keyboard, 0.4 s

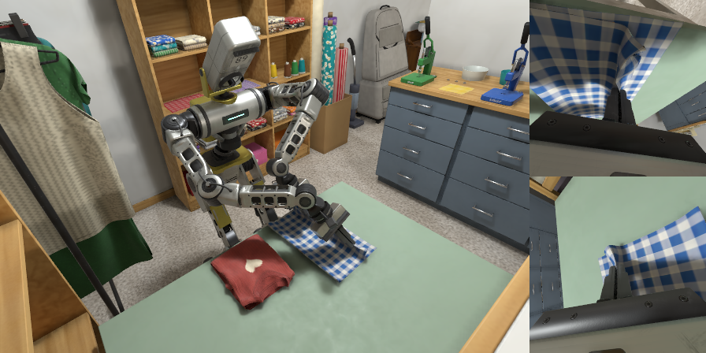R 215 704 631, 63 74 -22, -71 44 -55, 2. L 108 703 762, 50 84 -21, 75 -30 58, 2. Base. Camera 1523, -4 57 82, 100 7 0

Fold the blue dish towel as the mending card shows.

R> a1 f8 k9 j11 x1 L> a1 f9 s1 k7 j8 x1
